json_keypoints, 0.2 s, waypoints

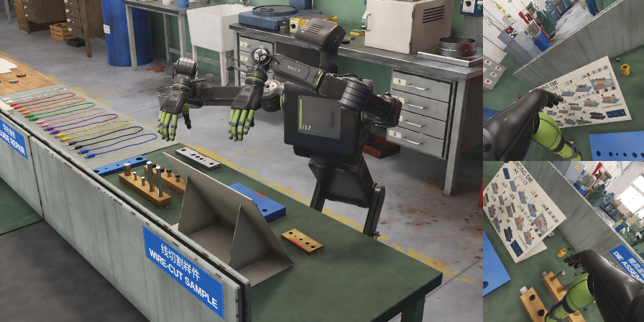R 414 -381 246, 0 4 -100, 100 6 0, 96, tips 15 -12 123, 21 106 124, 4 106 125, -13 107 122, -28 104 102. L 483 -95 324, 0 0 -100, -100 0 0, 96, tips 15 12 123, 21 -106 124, 4 -106 125, -13 -107 122, -28 -104 102. Base. Camera 1888 717 939, -79 -46 -41, -49 87 -3
{"right": {"points": [414.8, -385.7, 366.1, 356.3, -384.5, 246.3, 472.2, -378.0, 246.0], "thumb": [14.9, -12.0, 123.1], "index": [21.1, 105.6, 124.2], "middle": [3.9, 106.3, 125.3], "ring": [-12.6, 106.7, 121.6], "little": [-28.2, 104.3, 102.2]}, "left": {"points": [483.1, -95.4, 443.6, 424.8, -95.2, 323.8, 540.8, -95.1, 323.5], "thumb": [15.0, 12.0, 123.1], "index": [21.1, -105.6, 124.2], "middle": [4.0, -106.2, 125.3], "ring": [-12.6, -106.9, 121.5], "little": [-28.1, -104.4, 102.2]}, "base": [0.0, 0.0, 0.000]}

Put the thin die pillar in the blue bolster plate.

{"right": {"points": [430.9, -385.1, 374.9, 373.1, -383.5, 254.8, 489.0, -378.9, 255.1]}, "left": {"points": [483.5, -95.0, 443.5, 425.3, -95.0, 323.6, 541.3, -94.9, 323.4]}}
